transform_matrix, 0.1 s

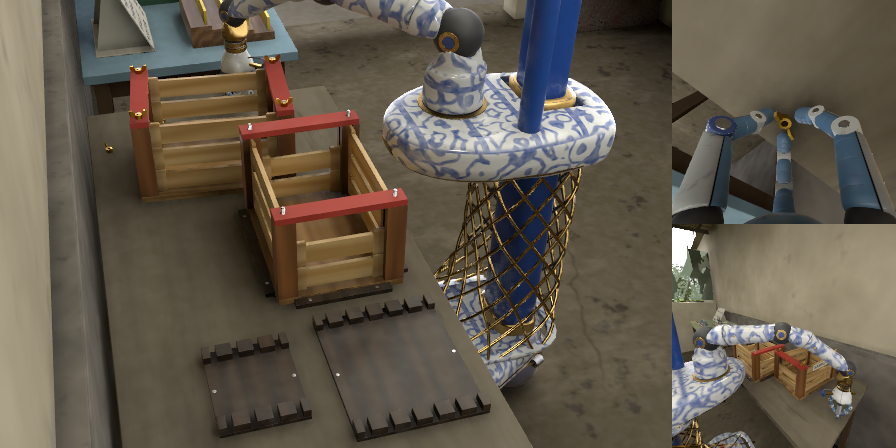R 479 -470 795, 0 0 -100, 96 29 0, 29, tips 0 -21 147, 20 12 146, -19 11 147. Base. Camera 805 1665 1953, -22 -77 -59, -96 27 0
matrix: -0.286 0.958 0.001 0.479 0.958 0.286 -0.004 -0.470 -0.004 0.000 -1.000 0.795; gripper: 0.029; thumb: 0.000 -0.021 0.147; index: 0.020 0.012 0.146; middle: -0.019 0.011 0.147
base: 0.000 0.000 0.000

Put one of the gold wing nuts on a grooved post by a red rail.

matrix: -0.286 0.958 0.000 0.479 0.958 0.286 -0.004 -0.470 -0.004 -0.001 -1.000 0.793; gripper: 0.020; thumb: 0.000 -0.016 0.147; index: 0.016 0.010 0.146; middle: -0.015 0.008 0.147
